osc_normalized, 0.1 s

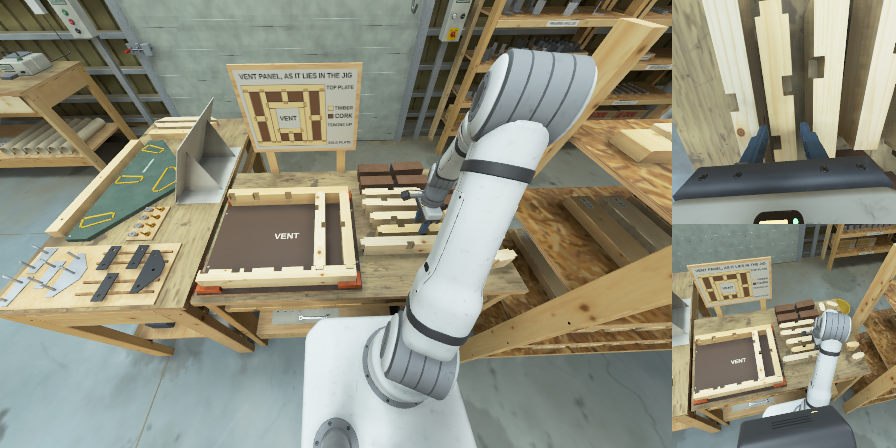R 484 -173 79, 0 0 -100, 100 1 0, 45. Base. Head -2 52. Camera -1 147 718, 62 -2 -79, -4 -100 0

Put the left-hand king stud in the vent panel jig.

[-0.002, 0.000, -0.050, 0.000, 0.000, 0.000, 0.18, 0.000, 0.000, 0.000, 0.000, 0.000]
